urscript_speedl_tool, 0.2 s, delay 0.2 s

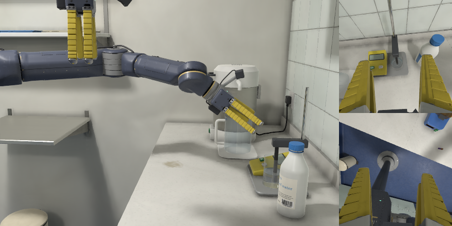R -184 46 719, 0 100 0, 15 0 -99, 110. L 263 250 980, 81 58 -7, -9 0 -100, 110. Camera 468, 0 22 98, 100 0 0

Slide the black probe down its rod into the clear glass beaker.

speedl(in_tool([0.000, 0.000, 0.000, 0.00, 0.00, 0.00]), a=5) # right
rq_move(0) # right
speedl(in_tool([0.006, 0.002, -0.002, 0.00, 0.00, 0.00]), a=5) # left
rq_move(0) # left
